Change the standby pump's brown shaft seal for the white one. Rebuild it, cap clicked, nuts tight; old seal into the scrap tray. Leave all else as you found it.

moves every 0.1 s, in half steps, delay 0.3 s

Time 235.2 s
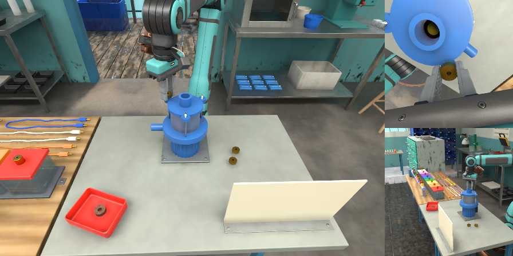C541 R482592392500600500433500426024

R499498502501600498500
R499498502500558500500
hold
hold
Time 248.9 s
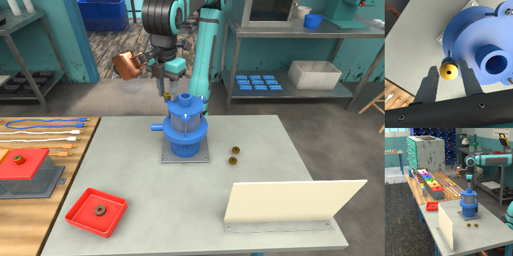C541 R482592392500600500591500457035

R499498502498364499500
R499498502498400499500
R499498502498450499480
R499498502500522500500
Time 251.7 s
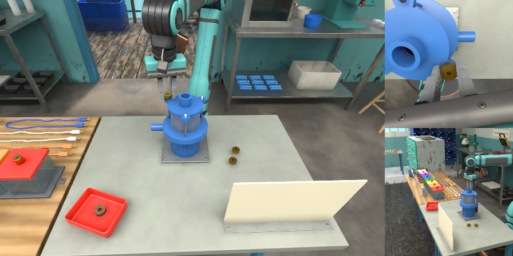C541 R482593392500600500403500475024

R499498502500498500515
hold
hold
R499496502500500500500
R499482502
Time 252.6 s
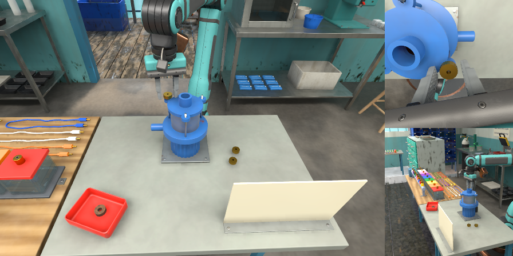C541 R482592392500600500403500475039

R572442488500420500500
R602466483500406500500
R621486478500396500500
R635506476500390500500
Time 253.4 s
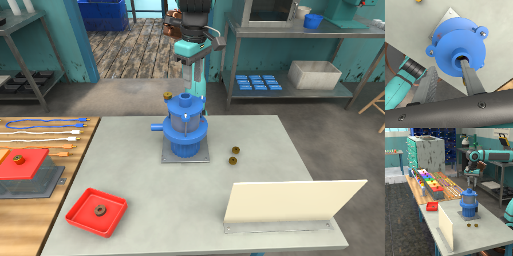C541 R504579388499600500450500414039

R639586477499370497500
R620604482501372498500
R593618484501376498500
R562634491501378498500
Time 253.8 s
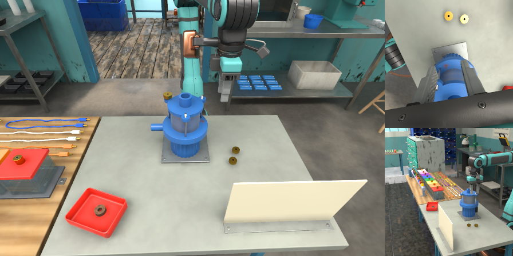C541 R526587384499600500515500401039

R534648497499376497500
R515652500499378497500
R503648503499384497500
R499628502499402497500
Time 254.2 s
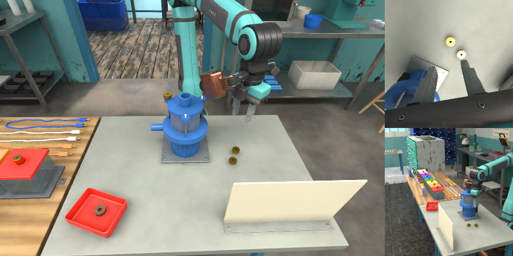C541 R541606381499600501574501433039

R498598504498424499500
R499562502498450499500
R499532502
hold
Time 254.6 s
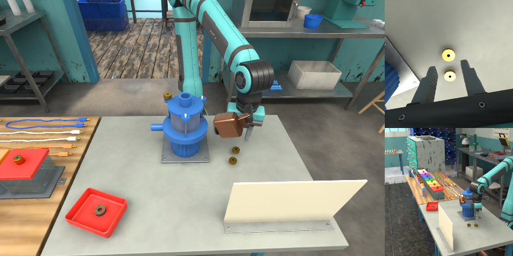C541 R542628381500600500599500488039

hold
hold
R499498502500500500500
R499500502
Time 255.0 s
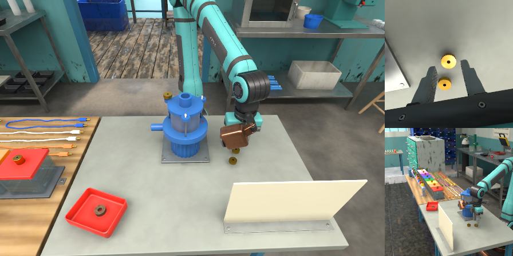C541 R542634381500600500600500504039

R499508502
R499520502
R499532502
R499538502
R501538503
R501532503
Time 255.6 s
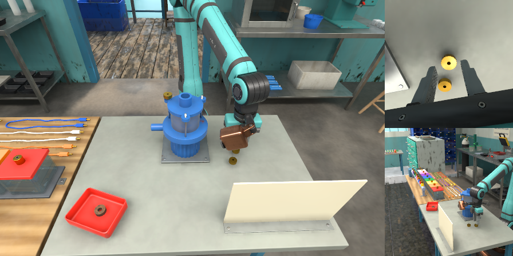C541 R542635381500600500600500504039

R499522502
hold
hold
hold
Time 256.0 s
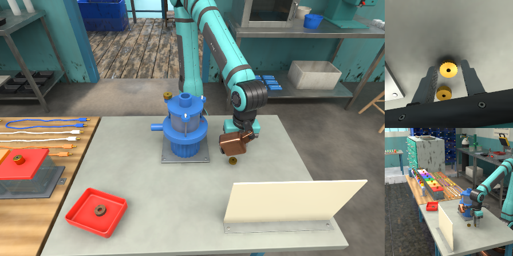C541 R542642381500600500600500504039

hold
R501498503500500500476
hold
hold
hold
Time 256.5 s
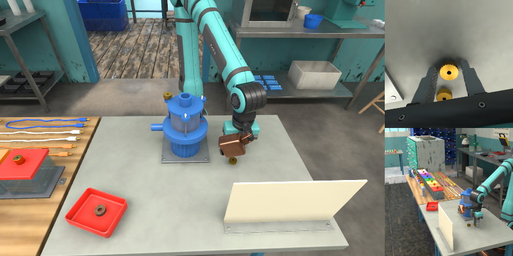C541 R542643381500600500600500504039

R499488502500494500500
R499470502500486500500
R497440501500460500500
R497410503500424500500
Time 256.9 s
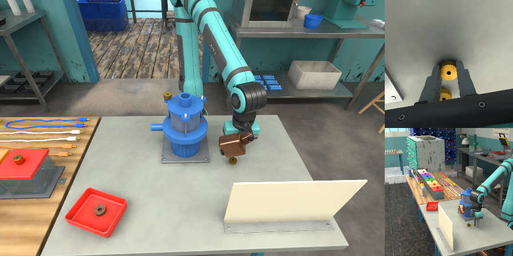C541 R542643381500600500600500504024

R495384502500390500500
R491368505500368500500
R487360505501360498500
R479360509501358498500
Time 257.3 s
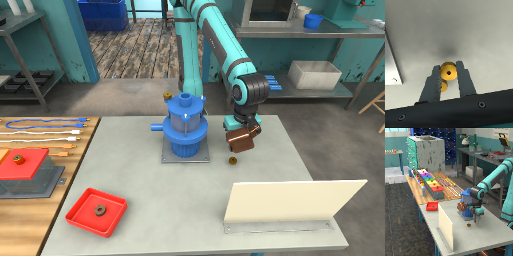C541 R542634381500600500596500529024

R474364511501358498500
R466370514500360500500
R458376517500362500500
R446386521502366501500
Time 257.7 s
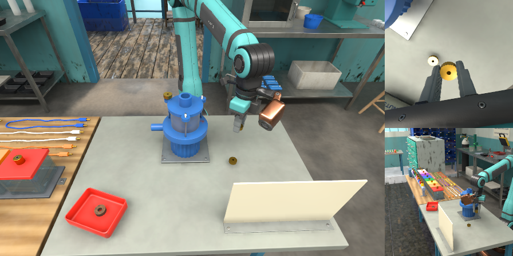C541 R540613382500600500550500587024

R436396525502370501500
R422414531502374501500
R413434533500376500500
R407458537499380502500
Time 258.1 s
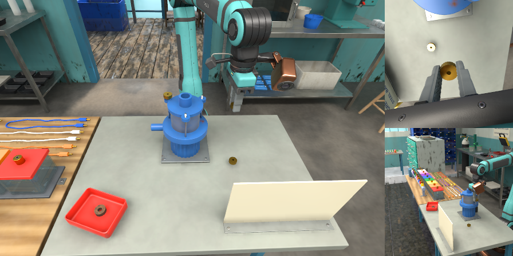C541 R533594384501600500477500597024

R405486537499384502500
R413510533501396503500
R436526525501418503500
R459532516501446503500
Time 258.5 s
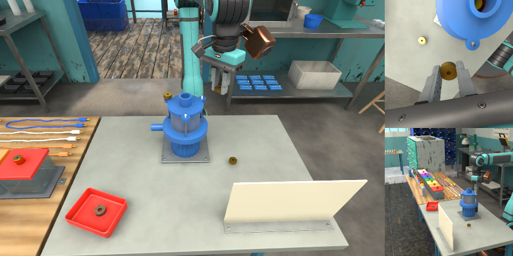C541 R519583389501600500421501562024

hold
R492514503499488502500
hold
R499502502500498500500
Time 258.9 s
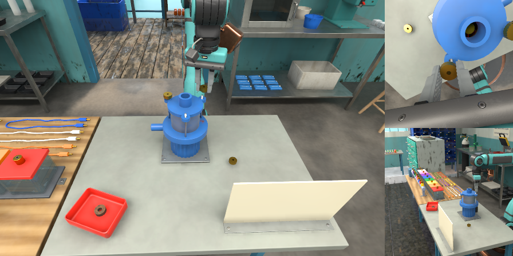C541 R510587393500600500403500523024

hold
hold
hold
R500500500
R500504500
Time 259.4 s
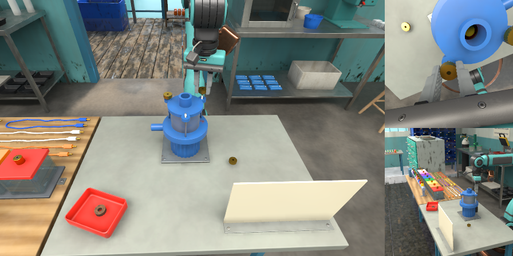C541 R509588393500600500402500519024

R500508500
R499510502
R499510502
R499510502
R499510502
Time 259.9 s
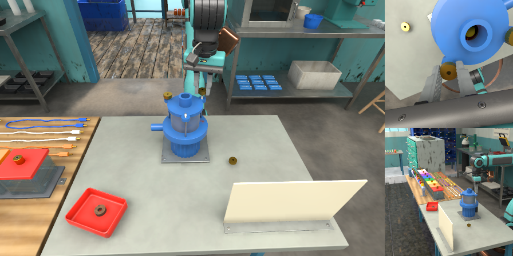C541 R509589393500600500402500519024

R500510500
R500508500
hold
hold
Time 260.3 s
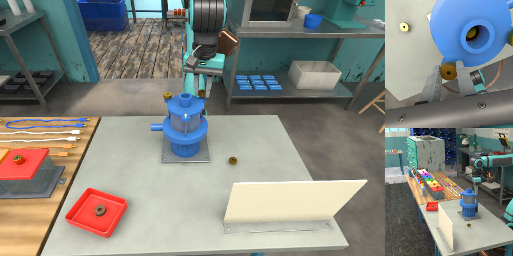C541 R509591393500600500402500519024

R499500502500546500500
R499500502500592500500
R499500502500632500500
R499500502500646500500
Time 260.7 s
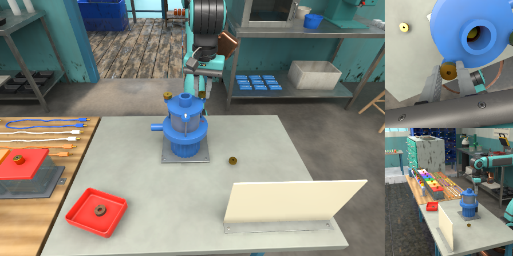C541 R509592393500600500402500520024

R499500502500650500500
R499500502500652500500
R499500502500652500500
R499500502500652500500
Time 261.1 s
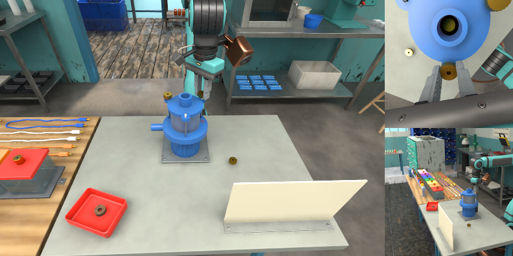C541 R509592393500600500436500577024

R499500502500652500500
R499500502500652500500
R499500502500652500500
R499500502500652500500
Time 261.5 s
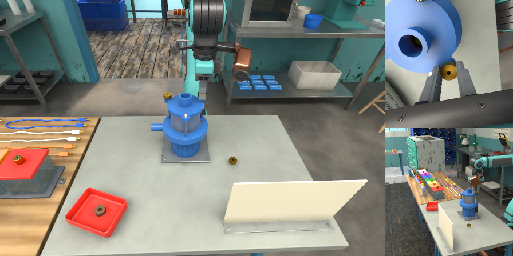C541 R509592393500600500513500599024

R499500502500652500500
R499500502500652500500
R499500502500652500500
R499500502500652500500
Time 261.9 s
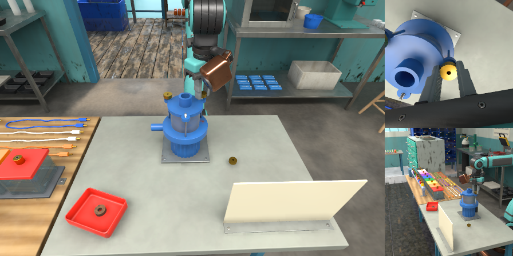C541 R509592393500600500582500557024

R499500502500652500500
R499500502500652500500
R499500502500652500500
R499500502500652500500
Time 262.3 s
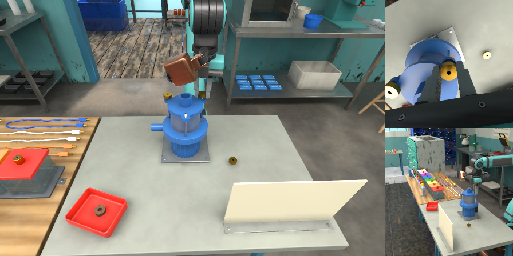C541 R509592393500600500597500478024

R499500502500652500500
R499500502500652500500
R499500502500652500500
R499500502500652500500
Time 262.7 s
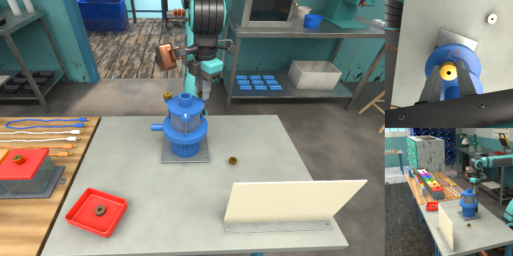C541 R509592393500600500549500413024

R499500502500652500500
R499500502500652500500
R499500502500654500500
R499500502500646500500
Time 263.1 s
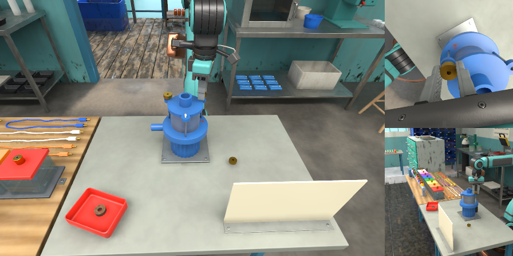C541 R509592393500600500469500405024

R499500502500606500500
R499500502500554500511
R499500502500480500500
R499500502500422500500
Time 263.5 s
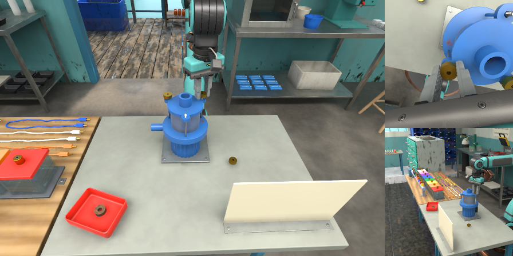C541 R509592393500600500409500458024

R500498500500382500500
R500498500500364500500
R500498500500358500500
R499498502500356500500
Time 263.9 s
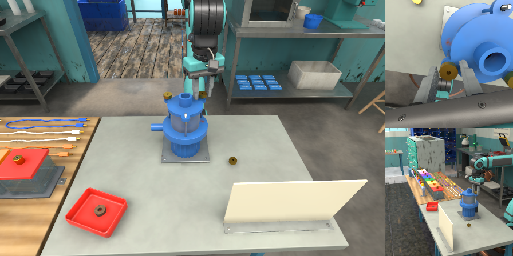C541 R509592393500600500413500450035

R501498503500356500500
R501498503500356500500
R500498500500356500500
R500498500500356500500
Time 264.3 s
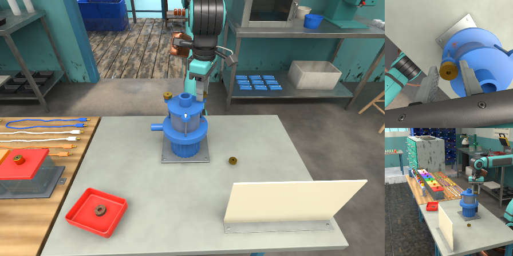C541 R509592393500600500472500404035

R500498500498358499500
R499500502498358499500
R499500502498358499500
R499500502498356499500
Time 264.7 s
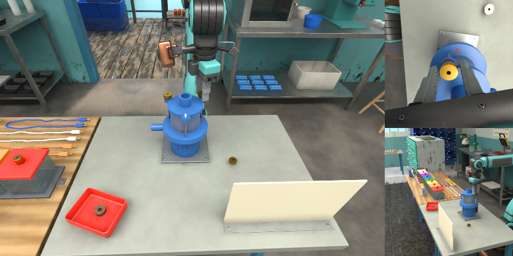C541 R509592393500600501549501413035

R500498500498356499500
R499498502500356500500
R499498502500356500500
R499498502500356500500
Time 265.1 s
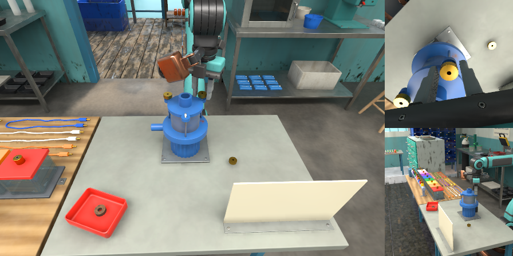C541 R509592393500600500596500472035

R500498500498356499500
R502498501498358499500
R502498501501358498500
R499498502500358500500
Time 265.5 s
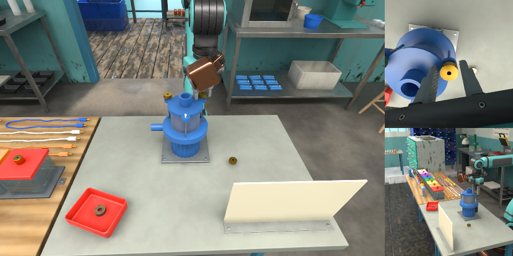C541 R509592393500600500592500540035

R499498502500356500500
R499500502500364500500
R499500502501400498500
R500500500503450499480
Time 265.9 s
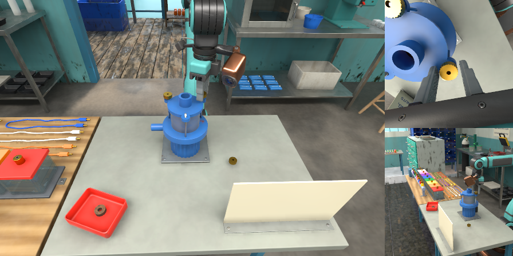C541 R509592393500600500528500596035

R500498500500520500500
R501498503502580501500
R499498502500620500500
R499498502500638500500
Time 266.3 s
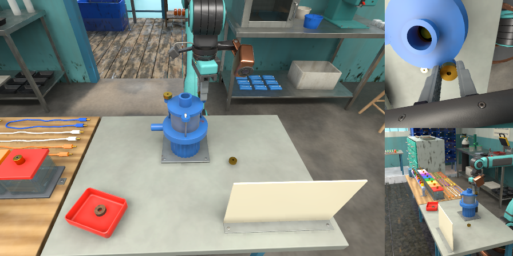C541 R509592393500600500477500597025

R499498502500642500500
R500498500500642500500
R500498500500642500500
R500498500500644500500
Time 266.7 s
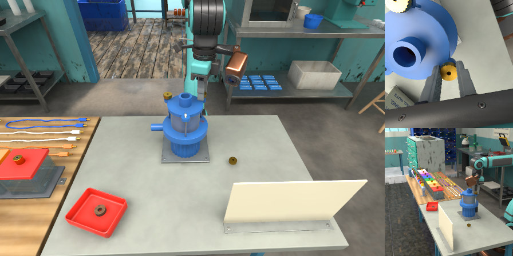C541 R509592393500600500537500593024

R500498500500644500500
R500498500500644500500
R500498500500644500500
R500498500500644500500
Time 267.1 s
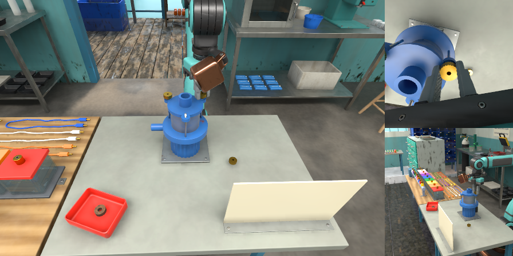C541 R509592393500600500592500540024

R500498500500644500500
R499498502500644500500
R499498502500644500500
R499498502500642500500
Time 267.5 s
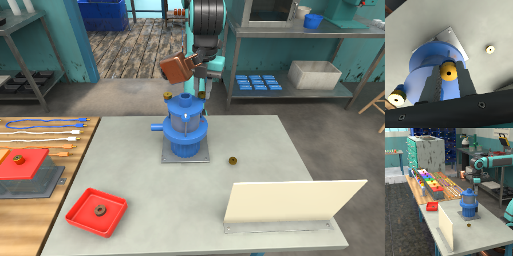C541 R509592393500600500593500463024

R499498502500642500500
R499498502500642500500
R499498502500644500500
R499498502500644500500
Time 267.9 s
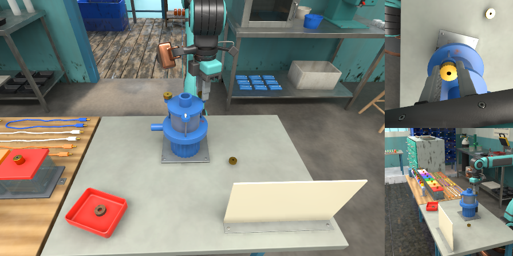C541 R509592393500600500540500408024

R499498502500644500500
R499498502500644500500
R499498502500644500500
R499498502500636500500
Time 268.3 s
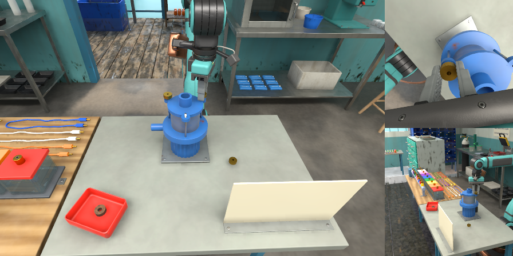C541 R509592393500600500463500407024

R499498502500600500500
hold
R499498502500524500500
hold
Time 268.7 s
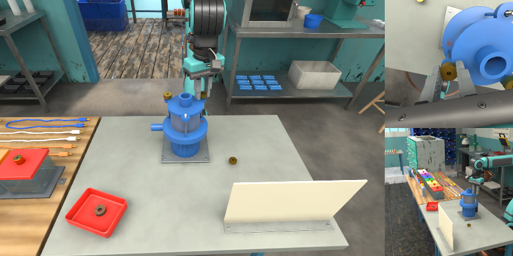C541 R509592393500600500413500451024

hold
hold
hold
R499498502500454500511
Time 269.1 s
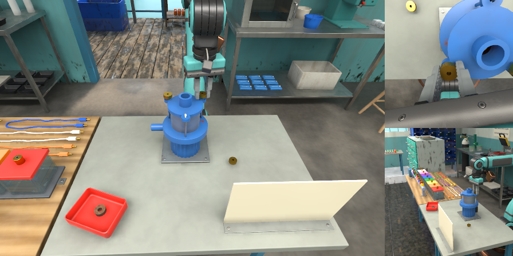C541 R509592393500600500403500475024

R499498502500406500500
R499496502500368500500
R499496502500354500500
R499498502500350500500
R500498500500348500500
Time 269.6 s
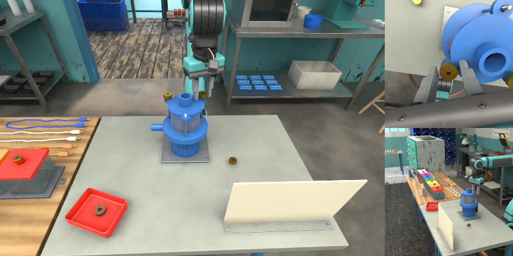C541 R509592393500600500414500449035

R502500501500348500500
R502498501499348502500
R499498502499348502500
R499498502498348499500
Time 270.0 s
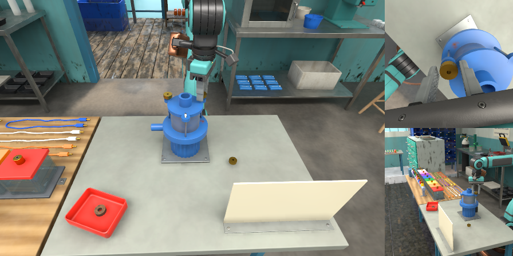C541 R509592393500600500478500402035

R499498502500348500500
R500500500500348500500
R500498500500348500500
R500498500498348499500
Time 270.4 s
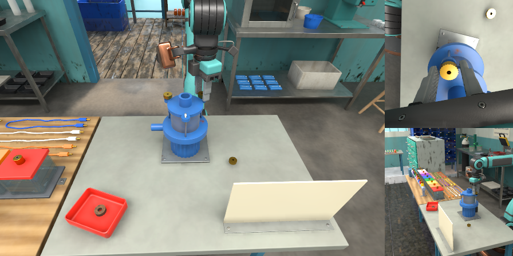C541 R509592393500600500557500418035

R499498502498348499500
R499498502498348499500
R499500502500348500500
R499500502500348500500
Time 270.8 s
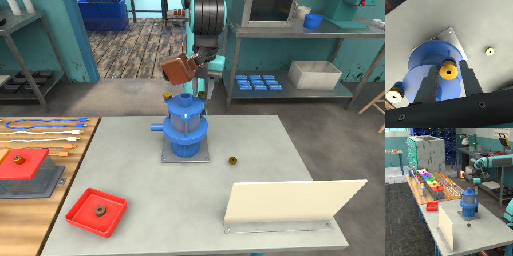C541 R509592393500600500599500487035

R499500502501348498500
R499498502501348498500
R500498500501348498500
R502498501500348500500
